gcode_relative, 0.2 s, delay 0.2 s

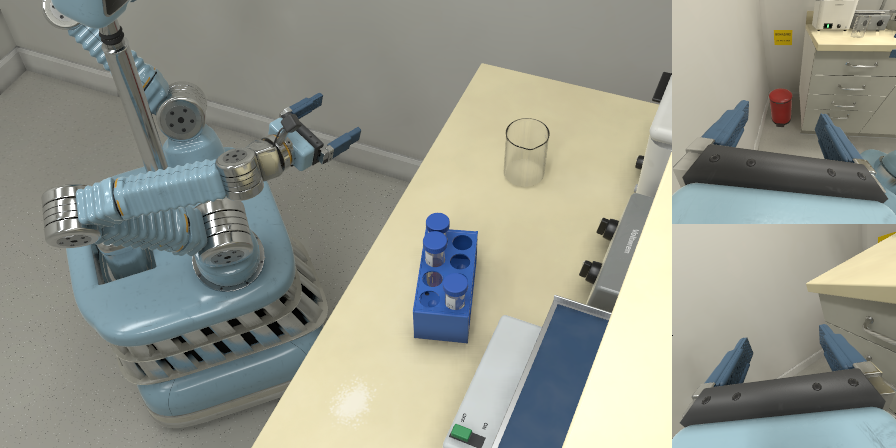R 314 -254 921, 90 42 -11, 39 -89 -21, 94. L 336 280 946, 72 -64 -27, -69 -70 -18, 94. Camera 26 -1467 2042, 14 65 -75, 95 -31 -9

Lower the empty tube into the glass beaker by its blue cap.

T1 G91 G1 X0.2 Y0.4 Z7.3
T2 G91 G1 X0.1 Y0.2 Z7.1
